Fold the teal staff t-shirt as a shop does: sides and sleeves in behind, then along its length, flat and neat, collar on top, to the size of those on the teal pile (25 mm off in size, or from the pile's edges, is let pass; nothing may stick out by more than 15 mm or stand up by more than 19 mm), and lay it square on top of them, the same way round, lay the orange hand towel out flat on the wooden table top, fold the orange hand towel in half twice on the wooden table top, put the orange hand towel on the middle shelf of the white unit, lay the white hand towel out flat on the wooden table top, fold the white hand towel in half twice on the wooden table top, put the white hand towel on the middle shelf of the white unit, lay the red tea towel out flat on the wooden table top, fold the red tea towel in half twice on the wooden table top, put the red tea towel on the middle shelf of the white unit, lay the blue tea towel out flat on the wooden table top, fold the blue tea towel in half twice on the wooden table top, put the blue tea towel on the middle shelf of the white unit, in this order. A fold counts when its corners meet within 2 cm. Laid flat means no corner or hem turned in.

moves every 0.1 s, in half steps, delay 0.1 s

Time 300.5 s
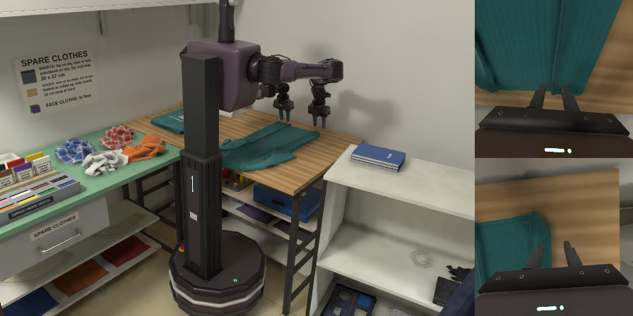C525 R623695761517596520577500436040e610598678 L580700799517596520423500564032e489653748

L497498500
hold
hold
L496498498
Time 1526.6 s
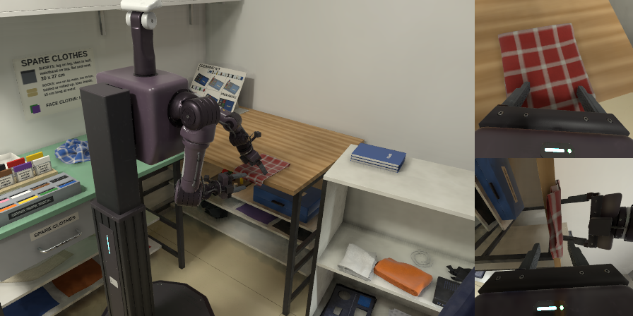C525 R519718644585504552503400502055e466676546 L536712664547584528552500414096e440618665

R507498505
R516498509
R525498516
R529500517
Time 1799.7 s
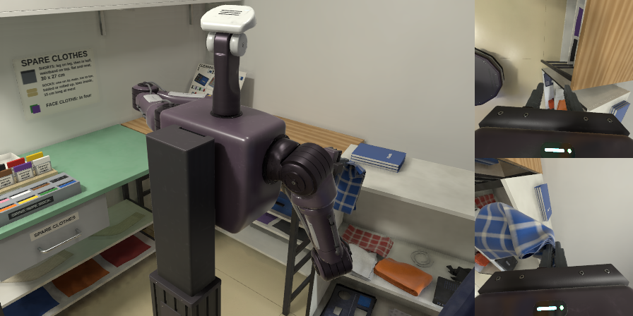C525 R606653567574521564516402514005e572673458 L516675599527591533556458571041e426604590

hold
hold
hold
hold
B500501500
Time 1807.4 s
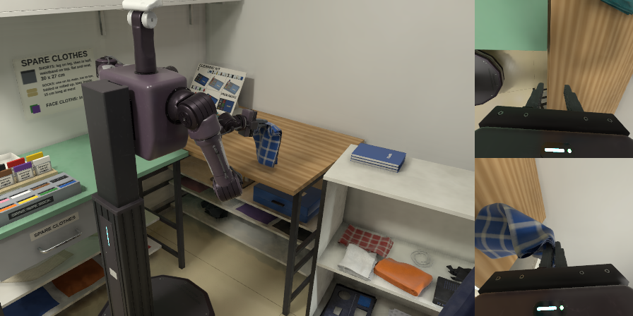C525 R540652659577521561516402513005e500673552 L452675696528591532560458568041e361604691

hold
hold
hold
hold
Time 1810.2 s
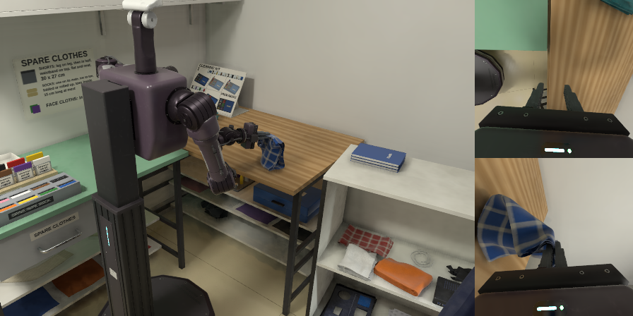C525 R544674669586516549514401508004e493674563 L452675696528591532560458568041e361604691

R467534465503504497500e458514473
R465532464e451514474
R468532464500502497500e456510472
R467532463502502496500e462508469
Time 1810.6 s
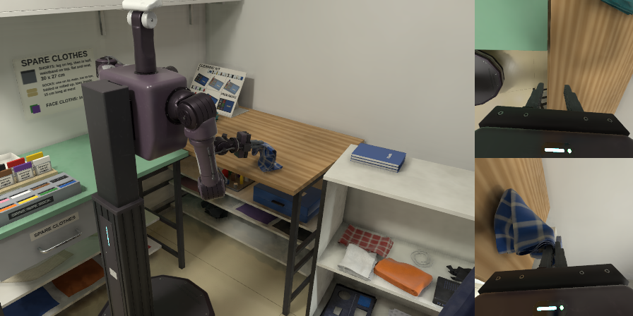C525 R535682661587513547512401507004e483677556 L451675696528591532560458568041e361604691

R467532463503500497500e460506466
R467530463503500497500e465504467
R467530463502500496500e476502470
R468532464502500496500e482500473
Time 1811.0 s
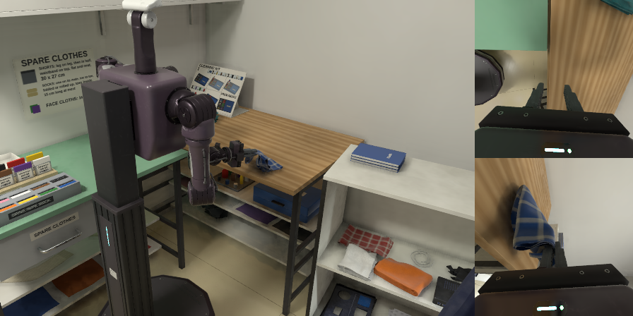C525 R528690653587511548509401505004e476678548 L451675696528591532560458568041e361604691

R474534467504500496500e473500476
R476538470504500496500e464498481
R477542475502500496500e468498485
R482546476502500496500e465496491
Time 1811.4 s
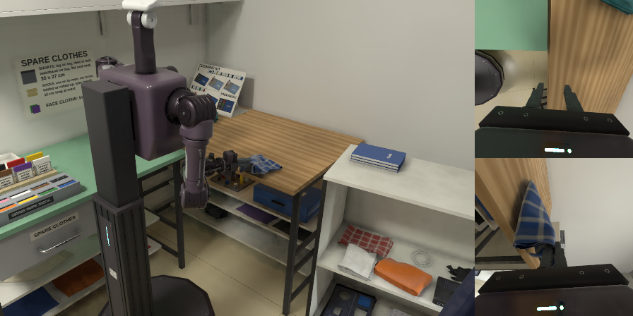C525 R523697648587507548506400503004e470677543 L452675696528591532560458568041e361604691

R484552479e466496498
R487554482503500497500
R492552488
R496542493501500499500
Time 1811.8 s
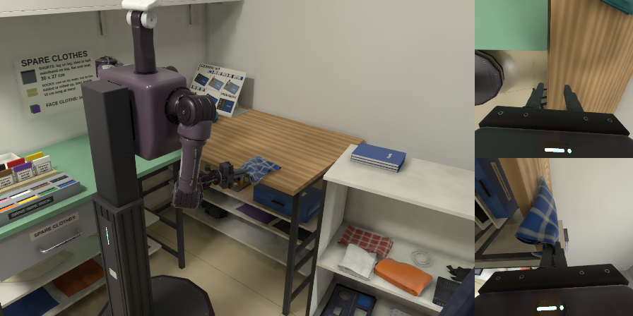C525 R520710645588504548504400502004e465677544 L452675696528591532560458568041e361604691

R499530496
R499514496
hold
R500500497
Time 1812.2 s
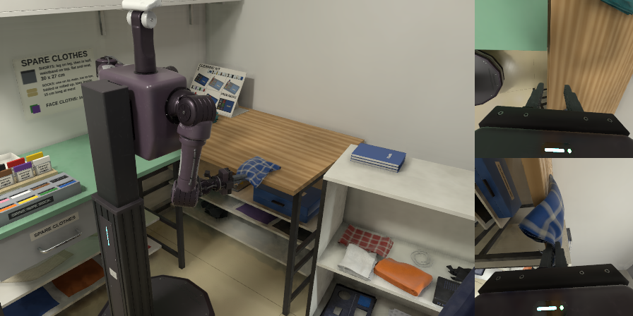C525 R520713644588504548504400502004e464677545 L452675696528591532560458568041e361604691

hold
R501498499501500499500
hold
L503500497501502501503
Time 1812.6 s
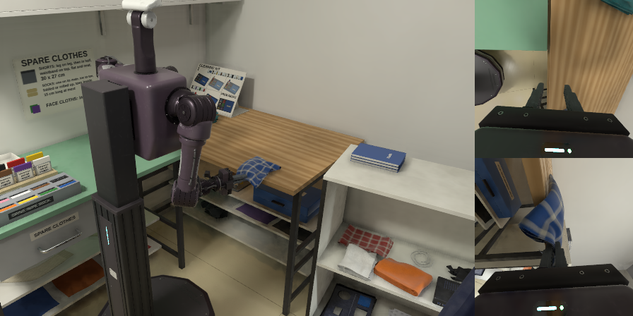C525 R520713645588504548503400501004e464677545 L452675696528591532560458568041e361604691

L512502495504508502500
L525504492505514503505
L536506489510520505500
L543508488511526506504
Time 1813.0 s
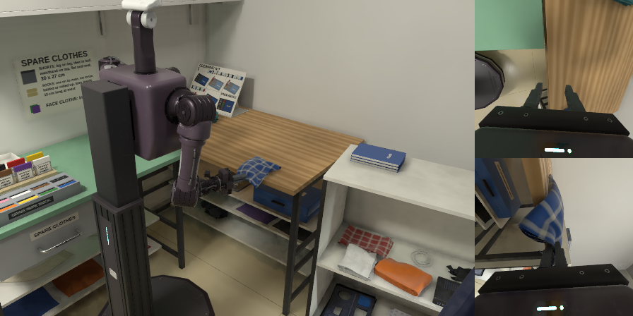C525 R520713645588504548503400501004e464677545 L458676695530590533570456557050e367604693

L545508487511528506500
L545508487511528506503
L545508484512528505500
L546510486512526505503
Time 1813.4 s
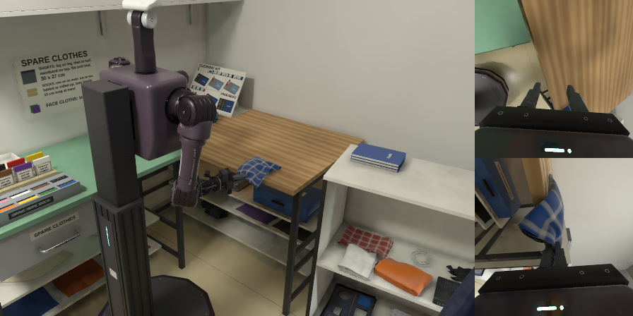C525 R520713645588504548503400501004e464677545 L468679693533588534582456537056e377606696

L546510486512526508500
L546508486512528508504
L546508486512528505500
L548510484512528505503e545502500
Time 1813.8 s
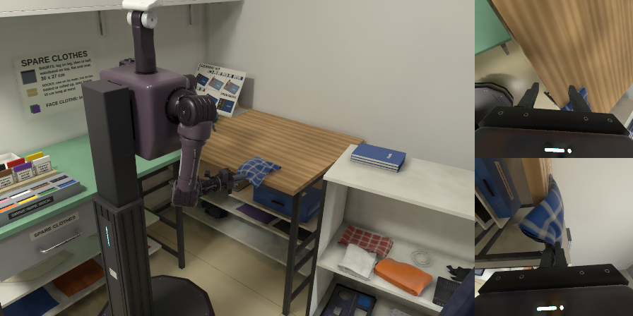C525 R520713645588504548503400501004e464677545 L477681691535587535589458518060e387607697

L548510484511528506500e545498503
L548510484511526506503
L546508483512526505500
L548510482512528505503
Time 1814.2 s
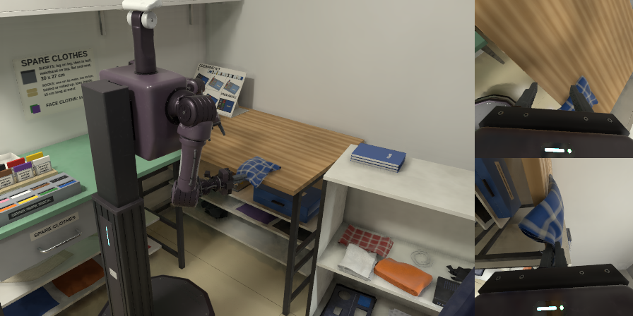C525 R520713645588504548503400501004e464677545 L487684688538586535592462495066e397607697

L548510482511528506500
L549510483511528506504
L549510483512528505500
L548510482512526505504
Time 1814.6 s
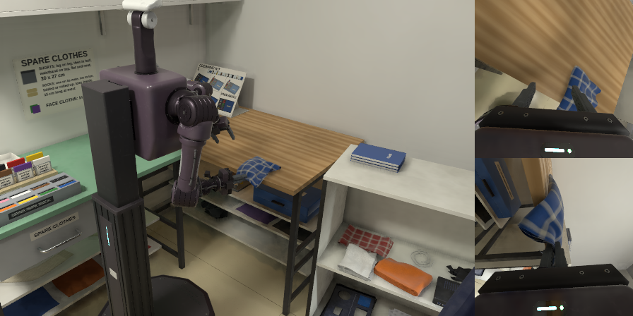C525 R520713645588504548503400501004e464677545 L498686684541585534590468472073e407608696

L548510482511526506500
L549510480511528506503
L549512480514528506500
L549512480512528505504e545492484
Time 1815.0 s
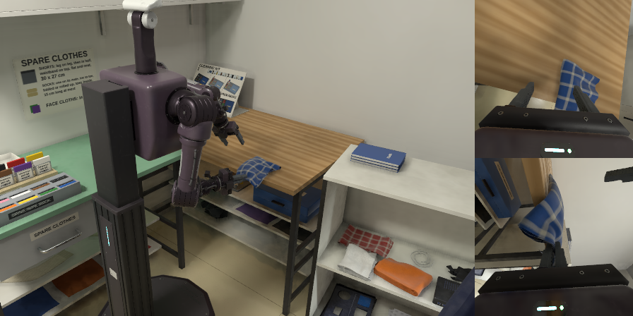C525 R520713644588504548503400501004e464677545 L509689681543584533584476451080e416609693

L552510480511528506500e545494484
L551510482511526506503e547498477
L548514479511526506500
R499498499 L550512477512528505504
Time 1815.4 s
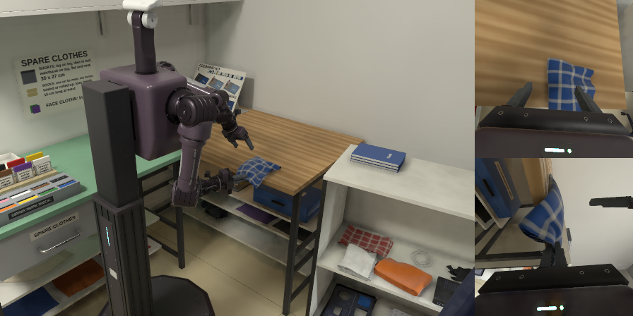C525 R520713644588504548503400501004e464677545 L521692677546583531573485433086e427607688

L551512479512528505500
L551512479511528506504
L552512478511526506500
L548512479511524506500
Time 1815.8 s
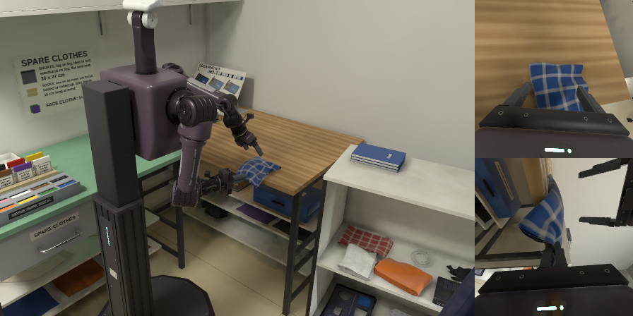C525 R520713644588504548503400501004e464677545 L534696672548583528555496417094e436608682

L535510482508520503500
L522504489506514500500
L509500495503506500500
L501498499
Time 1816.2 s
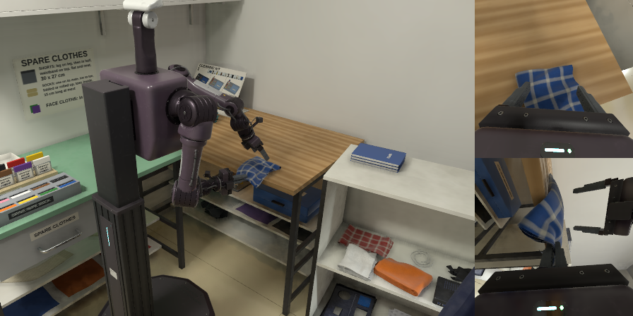C525 R520713644588504548503400501004e464677545 L538697670549583527548500412094e441608678

hold
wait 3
L496498498
hold
hold
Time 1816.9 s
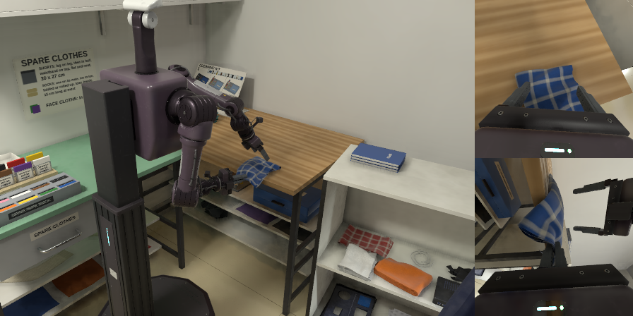C525 R520713644588504548503400501004e464677545 L538697670549583527548500412094e441608679

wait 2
L486496505497494500500
R499496499 L471492512495488497500
R500492500 L455488521493482495500
R500490500 L442486528490478495500
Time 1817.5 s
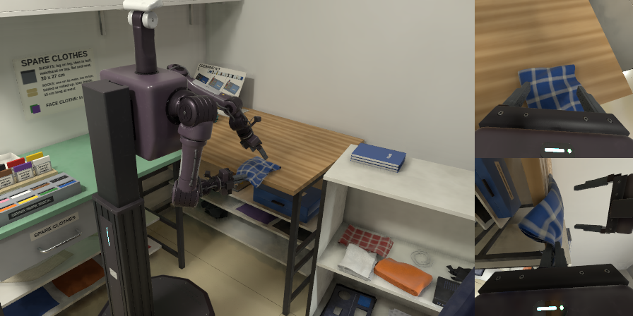C525 R520713644588504548503400501004e464677545 L533696673548583528555496417094e436608682

R500490500 L437484529489476494500
R499490501 L437484529489476494500
R500490500 L439484528490476495500e450490528
R500492500 L439484528490474495497
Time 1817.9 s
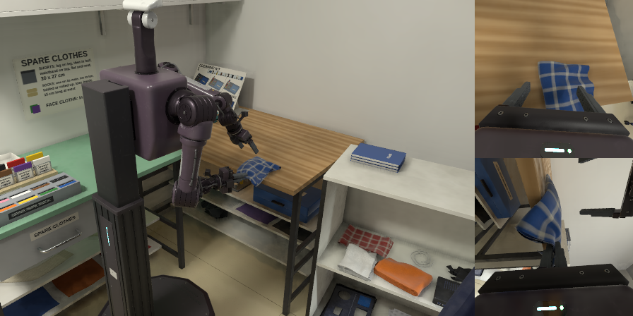C525 R520711645588503548503400501004e464677544 L519693679547583530569487429094e424607690

R501492499 L439484528490474495500
R500490500 L439486528489474494500
R500490500 L437486529489476494500
R500492500 L439484528489476494500
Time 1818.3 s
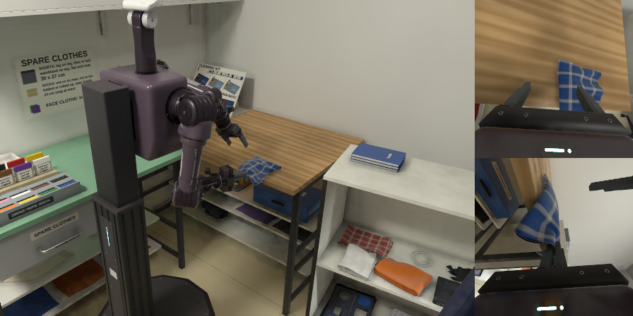C525 R521709645588504548503400501004e464677544 L505689686545583532581478445091e410606695

R500492500 L440484529490474495500
R503490500 L442486528490476495500
R501492499 L453488520492480497500
R501494499 L467490514495486497500
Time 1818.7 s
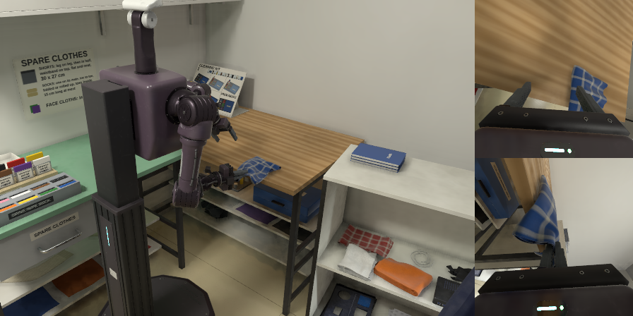C525 R521708646588504548503400501004e465677544 L494687692543584534587471461091e398606697

L484494506
L496498501500498500500
hold
hold
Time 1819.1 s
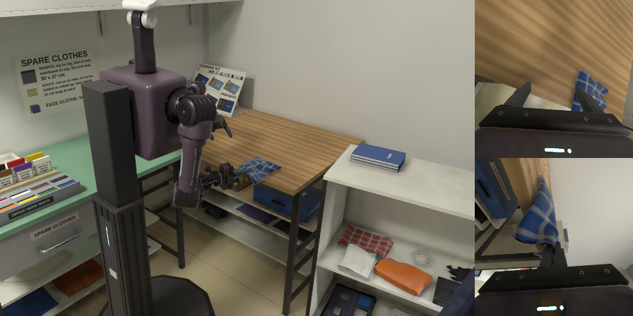C525 R521707646588504548503400501004e465677544 L491686693542584534589470465091e395606697

hold
hold
R497498497
L502498496
hold
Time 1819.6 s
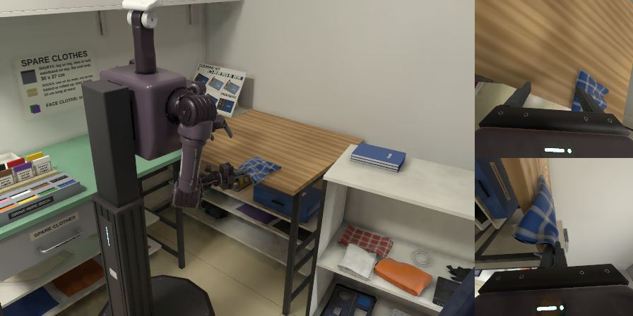C525 R521707646588504548503400501004e465677544 L491686693542584534589470465091e395606697

R500500497
hold
hold
R504486502
R508470506499500501500
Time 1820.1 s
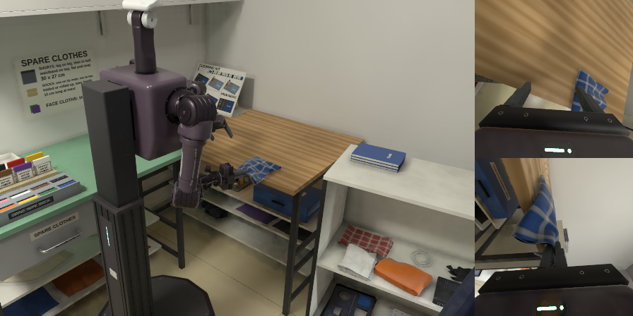C525 R521706646588503548503400501004e465677544 L491686693542584534589470465091e396606697

R512456511497500503500
R515446516498500504500
R519442521
R523444523500500503500
